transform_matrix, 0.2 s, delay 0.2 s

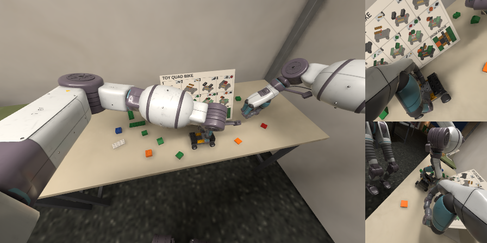R 681 -290 128, 1 0 -100, -27 96 0, 0, tips 23 51 131, 31 64 133, 9 55 83. L 582 -65 47, -18 -1 -98, -95 -25 18, 14, tips 25 -34 133, 26 -80 135, 9 -56 78. Base. Head 6 51. Camera 217 8 605, 63 7 -77, 11 -99 0
right matrix: -0.963 -0.269 0.007 0.681 -0.269 0.963 -0.001 -0.290 -0.006 -0.003 -1.000 0.128; gripper: 0.000; thumb: 0.023 0.051 0.131; index: 0.031 0.064 0.133; middle: 0.009 0.055 0.083
left matrix: 0.245 -0.953 -0.180 0.582 -0.969 -0.247 -0.012 -0.065 -0.033 0.177 -0.984 0.047; gripper: 0.014; thumb: 0.025 -0.034 0.133; index: 0.026 -0.080 0.135; middle: 0.009 -0.056 0.078
base: 0.000 0.000 0.000
head: 0.109 0.885

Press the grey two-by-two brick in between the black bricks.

right matrix: -0.963 -0.269 0.006 0.682 -0.269 0.963 -0.001 -0.290 -0.005 -0.003 -1.000 0.128; thumb: 0.023 0.048 0.132; index: 0.029 0.066 0.135; middle: 0.009 0.056 0.079
left matrix: 0.256 -0.965 -0.056 0.583 -0.966 -0.257 0.017 -0.064 -0.030 0.049 -0.998 0.041; gripper: 0.000; thumb: 0.025 -0.046 0.128; index: 0.028 -0.066 0.129
